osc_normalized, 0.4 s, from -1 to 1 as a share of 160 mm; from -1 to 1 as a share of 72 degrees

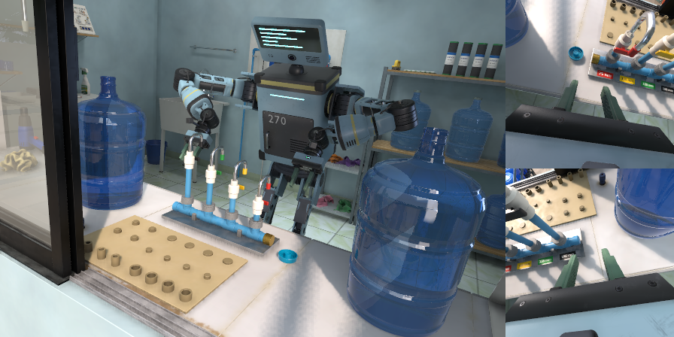R 529 -239 194, 68 0 -74, -1 -100 -1, 44. L 486 244 190, 67 0 -74, 1 -100 1, 44. Base. Camera 1645 670 608, -84 -45 -29, -50 86 10

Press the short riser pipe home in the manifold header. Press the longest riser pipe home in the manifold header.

done
